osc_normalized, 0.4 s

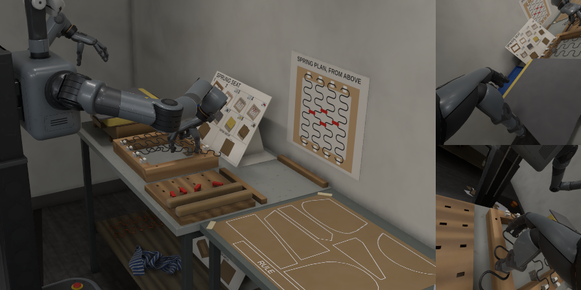R 496 -181 83, -2 2 -100, -76 65 3, 71, tips 17 4 124, 28 91 124, 6 91 125, -14 43 57. L 431 489 277, 16 -7 -98, -86 49 -18, 96, tips 17 13 122, 29 -106 123, 6 -107 125, -18 -107 121. Base. Camera -582 -1996 960, 52 77 -38, 83 -56 1

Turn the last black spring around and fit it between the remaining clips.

[-0.018, 0.275, -0.026, 0.008, -0.015, 0.667, -0.17, 0.000, 0.000, 0.000, 0.000, 0.000, 0.000, 0.000, 0.000, 0.000, 0.000, 0.000, 0.000, 0.000, 0.000, 0.000, 0.000, 0.000, 0.000, -1.00, 0.000, 0.000, 0.000, 0.000, 0.000, 0.000, 0.000, 0.000, 0.000, 0.000, 0.000, 0.000, 0.000, 0.000, 0.000]
